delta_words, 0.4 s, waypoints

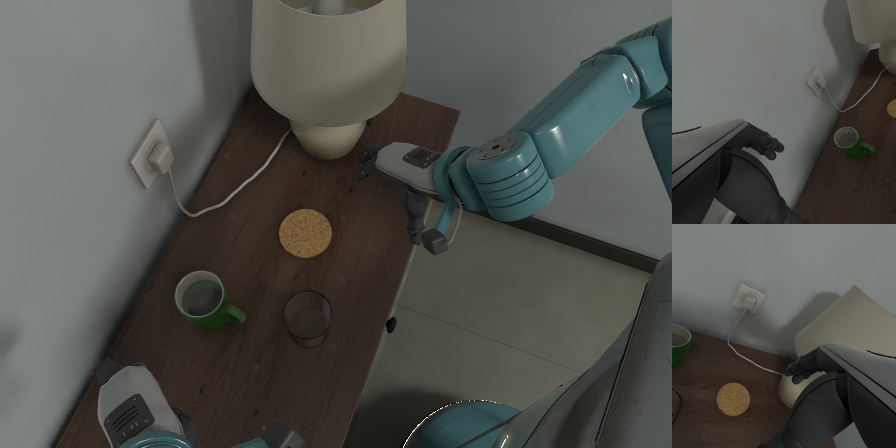R 82 670 341, -12 99 -5, -61 -3 79, 96, tips 15 -12 123, 21 106 124, 4 106 125. L -152 576 59, 0 100 0, 69 0 -73, 96, tips 15 12 123, 21 -106 124, 4 -106 125. Camera 957, 2 91 42, 100 -2 0

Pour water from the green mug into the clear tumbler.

R left 65 down 49 near 16 tipnear 5 cw 9 tipleft 11
